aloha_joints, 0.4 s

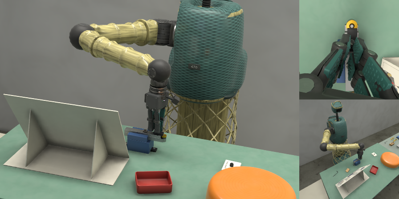R joints 98 28 84 95 97 88 -9, 769 -7 104, 0 -1 -100, 97 -25 1, 8. Torso joints 621. Camera 2304 463 902, -87 -28 -39, -33 94 4
[1.716, 0.481, 1.466, 1.650, 1.687, 1.532, -0.161, 0.08, 0.621]

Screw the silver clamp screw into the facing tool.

[1.733, 0.475, 1.443, 1.667, 1.707, 1.511, 0.672, 0.00, 0.621]
